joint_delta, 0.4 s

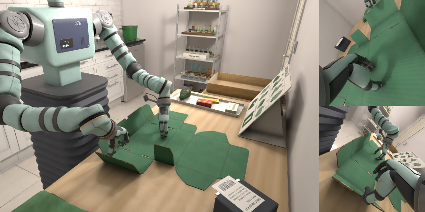R joints 29 36 -18 80 110 -96 -40, 461 -220 80, 1 8 -100, 9 99 8, 28, tips 13 11 90, 13 68 92, 5 36 63. L joints 32 13 -30 75 60 -74 -2, 489 51 16, -3 4 -100, -59 81 5, 41, tips 13 -12 104, 18 -66 105, 3 -66 105. Torso joints 380. Base. Camera 855 -723 528, -40 82 -41, 89 45 2

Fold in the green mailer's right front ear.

R335559571685407585621501t500499500i500500499m500500500 L502497496486497500498503t500500500i500496500m500498501 B500500500
